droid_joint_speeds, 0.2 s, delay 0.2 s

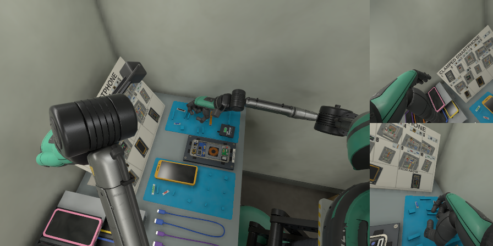R joints 0 43 -1 105 28 -49 43, 523 -359 891, 28 22 -93, 91 -38 18, 9, tips 17 30 106, 18 64 108, 7 44 74, -10 40 66, -21 39 60. L joints 90 9 -46 70 39 -103 39, 603 40 1253, 0 0 -100, -100 0 0, 96, tips 15 12 123, 21 -106 124, 4 -106 125, -13 -107 122, -28 -104 102. Torso joints 323. Base. Camera 377 127 1617, 20 -51 -84, -94 -35 -1

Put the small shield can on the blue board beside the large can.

[0.18, -0.58, 0.06, -0.17, -1.11, -0.33, 0.79, 0.91, 0.000, 0.000, 0.000, 0.000, 0.000, 0.000, 0.000, 0.000, 0.000, 0.000, 0.000, 0.000, 0.000, 0.000, 0.000, 0.00, 0.00, 0.00, 0.00, 0.00, 0.00, 0.00, 0.00, 0.000, 0.000, 0.000, 0.000, 0.000, 0.000, 0.000, 0.000, 0.000, 0.000, 0.000, 0.000, 0.000, 0.000, 0.000, 0.000, 0.000, 0.000, 0.00]
